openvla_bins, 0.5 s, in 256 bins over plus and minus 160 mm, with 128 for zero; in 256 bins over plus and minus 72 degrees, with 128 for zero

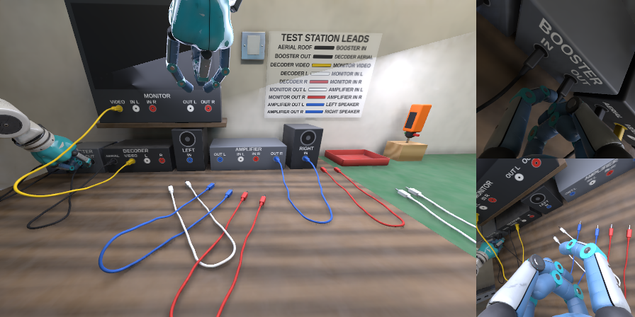R -70 -129 281, -26 50 82, 30 85 -43, 0, tips 0 17 97, 15 0 123, 0 -16 70, -15 0 123. L -495 24 506, -3 50 86, -3 -86 50, 0, tips 0 -17 96, 6 0 119, 0 16 70, -7 0 120. Base. Head 0 20. Camera 1060, 0 -94 -34

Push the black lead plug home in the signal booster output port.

128 128 127 128 128 128 0 128 128 128 128 128 128 128 128 128 128 128 128 129 123 136 128 128 128 0 128 128 128 128 128 128 128 128 128 128 128 128 128 128 128 128 128
